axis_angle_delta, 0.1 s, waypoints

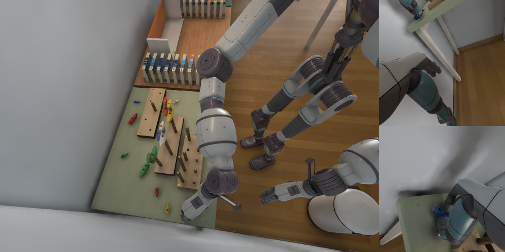R 650 338 762, 10 -11 -99, 95 31 6, 7, tips 24 37 133, 27 74 135, 9 54 84. L 249 382 652, 0 0 -100, -100 0 0, 119, tips 21 14 152, 30 -130 154, 6 -130 154. Base. Camera 618 406 1627, -6 -46 -89, -96 27 -8

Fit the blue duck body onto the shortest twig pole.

right position: 0.0 0.0 0.6; rotation: -0.99 -0.15 0.07 0.4; gripper: 0.0; thumb: 0.1 0.8 -0.3; index: 0.1 -0.8 -0.3; middle: 0.0 0.0 -0.2
left thumb: 0.0 0.0 0.0; index: 0.0 0.0 0.0; middle: 0.0 0.0 0.0
base: 0.0 0.0 0.0
